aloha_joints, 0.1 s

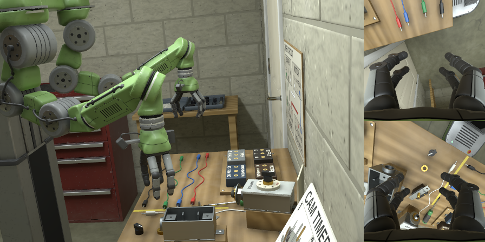R joints 22 -30 90 53 117 149 -20, 425 -342 130, -2 -3 -100, -45 89 -2, 75, tips 18 -49 147, 18 42 147, -18 42 147, -18 -42 147. L joints 17 -29 88 59 72 -161 39, 435 304 149, 0 0 -100, -96 27 0, 76, tips 18 50 147, 18 -42 147, -18 -42 147, -18 42 147. Torso joints 769. Base. Camera 649 -1298 544, -15 96 -25, 99 12 -10
[0.288, -0.501, 1.529, 1.022, 1.250, -2.818, 0.687, 0.60, 0.018, 0.050, 0.147, 0.018, -0.042, 0.147, -0.018, -0.042, 0.147, -0.018, 0.042, 0.147, 0.377, -0.527, 1.565, 0.933, 2.042, 2.604, -0.349, 0.59, 0.018, -0.049, 0.147, 0.018, 0.042, 0.147, -0.018, 0.042, 0.147, -0.018, -0.042, 0.147, 0.769, 0.000, 0.000, 0.000]

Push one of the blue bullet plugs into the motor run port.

[0.289, -0.491, 1.504, 1.046, 1.282, -2.850, 0.223, 0.46, 0.018, 0.041, 0.147, 0.018, -0.030, 0.147, -0.018, -0.030, 0.147, -0.018, 0.030, 0.147, 0.330, -0.547, 1.559, 0.950, 2.046, 2.587, -0.400, 0.45, 0.018, -0.040, 0.147, 0.018, 0.030, 0.147, -0.018, 0.030, 0.147, -0.018, -0.030, 0.147, 0.771, 0.000, 0.000, 0.000]
